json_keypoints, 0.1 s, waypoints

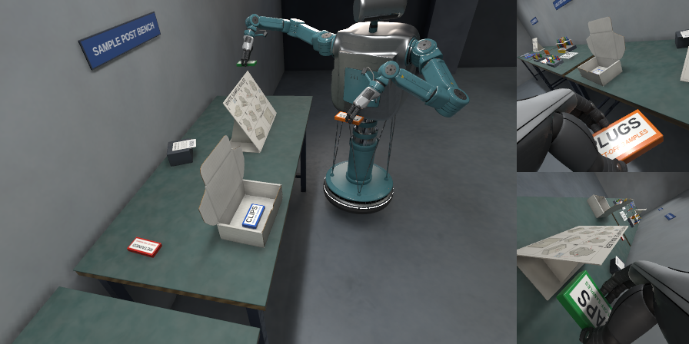R 308 -642 1083, 12 -23 -97, 90 44 0, 49, tips 16 16 124, 21 80 125, 5 80 125. L 495 106 994, 0 -37 -93, -100 0 0, 50, tips 15 -10 125, 21 -75 126, 4 -76 126. Base. Camera 1582 547 1604, -58 -54 -61, -62 77 -10
{"right": {"points": [293.8, -613.9, 1198.8, 276.9, -657.1, 1082.8, 339.2, -626.4, 1083.1], "thumb": [16.3, 15.8, 124.4], "index": [21.4, 80.3, 125.4], "middle": [4.6, 80.0, 125.4]}, "left": {"points": [494.9, 150.6, 1104.9, 460.3, 105.7, 993.4, 530.4, 106.0, 993.6], "thumb": [15.0, -10.2, 124.7], "index": [21.1, -75.0, 125.5], "middle": [3.8, -75.5, 125.8]}, "base": [0.0, 0.0, 0.000]}

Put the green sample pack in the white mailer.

{"right": {"points": [295.0, -613.1, 1199.2, 284.2, -653.2, 1083.3, 333.3, -629.0, 1083.3], "thumb": [16.5, 37.1, 120.3], "index": [21.0, 70.4, 124.1], "middle": [4.8, 69.5, 123.4]}, "left": {"points": [496.1, 150.7, 1104.7, 468.8, 105.7, 993.5, 522.9, 105.9, 993.3], "thumb": [16.0, -27.2, 122.7], "index": [20.8, -64.0, 123.5], "middle": [4.0, -70.5, 124.1]}, "base": [47.7, 80.1, -0.108]}
